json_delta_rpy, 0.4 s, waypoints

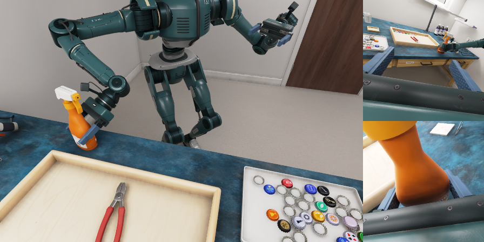R 383 -612 181, 25 -85 -46, -96 -28 0, 80. L 444 109 385, 30 -95 -7, -94 -31 11, 110. Camera 973 -559 643, -66 38 -64, 50 87 0

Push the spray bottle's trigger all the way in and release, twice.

{"right": {"position": {"x": 13.0, "y": 15.1, "z": 18.8}, "rotation": {"roll": 0.8, "pitch": 0.1, "yaw": 3.4}, "grip": 0.63}, "left": {"position": {"x": 6.0, "y": -20.1, "z": -5.9}, "rotation": {"roll": 1.5, "pitch": 0.1, "yaw": 0.3}, "grip": 0.65}}
